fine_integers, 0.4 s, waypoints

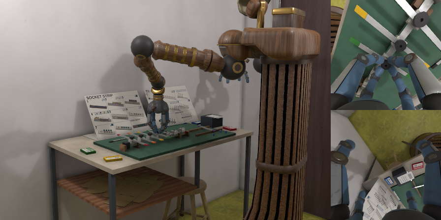R 450 -678 318, 0 0 -100, 0 100 0, 195, tips 0 -110 179, 109 0 179, 0 109 179, -109 0 179. L 548 199 90, 0 0 -100, 45 89 0, 21, tips 0 20 178, 20 0 177, 0 -20 177, -20 1 178. Base. Camera -611 1918 573, 53 -83 -17, -84 -54 0
45023,-67767,31785,-11,-31399,-32,19540,0,-10959,17893,10938,1,17899,4,10938,17899,-10940,2,17899,54788,19930,8956,7200,30578,-12,2056,0,1971,17794,1994,37,17743,-31,-2045,17728,-2034,80,17750,0,0,0

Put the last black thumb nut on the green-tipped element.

45034,-67755,31795,-9,-31409,-17,19540,0,-10955,17894,10935,1,17900,4,10935,17900,-10935,2,17900,54773,19833,9009,18033,25682,-29,585,0,826,17169,400,32,16851,-138,-309,16734,-403,71,16850,0,-7,-2
